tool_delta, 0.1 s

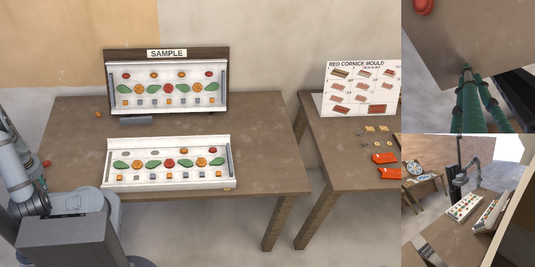R -670 1278 747, 0 100 1, 88 0 48, 27. Base. Camera 1314, 1 76 64, 100 -2 0

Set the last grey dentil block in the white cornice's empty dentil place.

R493520472500499502492 B500500500
